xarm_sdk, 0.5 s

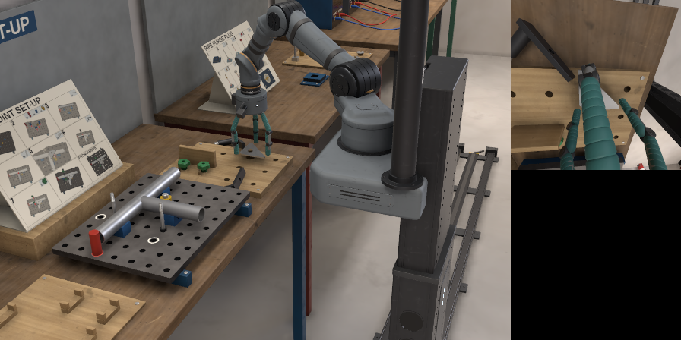R 529 -331 31, 0 -1 -100, -70 -72 1, 104. Base. Camera -300 1414 917, 38 -81 -45, -91 -41 -4
arm.set_servo_cartesian([529.1, -331.0, 30.6, 179.6, -0.3, -44.2])
arm.set_gripper_position(690)
base.move(0.0, 0.0, 0.0)

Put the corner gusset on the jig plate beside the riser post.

arm.set_servo_cartesian([529.0, -330.5, 29.1, 179.6, -0.4, -44.2])
arm.set_gripper_position(504)
base.move(0.0, -0.1, 0.0)
